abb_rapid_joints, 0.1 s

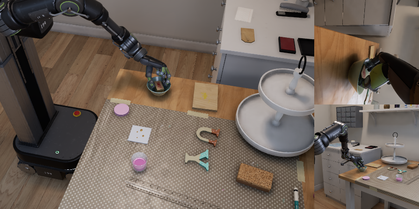R joints 116 -9 22 85 61 47 -103, 603 -53 42, 30 -65 -70, 91 41 0, 34, tips 17 23 113, 25 71 114, 7 75 113, -12 48 55, -26 45 51. Torso joints 712. Camera 775 -1002 953, -13 67 -73, 98 21 2
MoveAbsJ [116.1,-8.9,22.0,85.2,60.7,46.6,-103.3], vmax, fine, tool0;
g_MoveTo 34.1;
Set_thumb [17.3,22.9,113.4];
Set_index [25.0,71.4,113.8];
Set_middle [6.9,75.0,113.5];
Set_ring [-12.0,48.1,55.5];
Set_little [-25.6,45.1,51.3];
Set_torso [712.4];

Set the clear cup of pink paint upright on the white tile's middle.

MoveAbsJ [122.2,-7.4,23.3,89.6,64.0,46.9,-106.3], vmax, fine, tool0;
g_MoveTo 55.9;
Set_thumb [16.3,11.2,113.4];
Set_index [25.5,87.7,113.3];
Set_middle [6.9,87.7,114.5];
Set_ring [-12.0,45.6,59.1];
Set_little [-25.6,43.6,54.4];
